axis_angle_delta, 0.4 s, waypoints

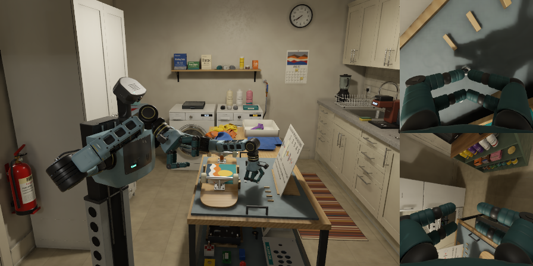R 541 -228 392, 79 0 -61, -57 -36 -74, 30, tips 19 -23 109, 19 23 109, -19 23 109, -19 -23 109. L 535 461 36, 8 4 -100, -27 -96 -6, 3, tips 19 9 109, 19 -10 109, -19 -5 107, -19 6 107. Base. Camera 980 -1010 738, -45 85 -26, 88 47 -1

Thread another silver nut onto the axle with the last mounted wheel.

right position: 0.0 0.0 0.0; rotation: 0.92 -0.40 -0.05 0.1; gripper: 3.0; thumb: 0.0 0.0 0.0; index: 0.0 0.0 0.0; middle: 0.0 0.0 0.1; ring: 0.0 0.0 0.0
left position: 1.4 -0.9 4.4; rotation: 0.41 -0.91 -0.03 19.6; gripper: 0.0; thumb: 0.0 -0.5 -0.3; index: 0.0 0.9 -0.7; middle: 0.0 0.5 -0.4; ring: 0.0 -0.6 -0.4
base: 0.0 0.0 0.0
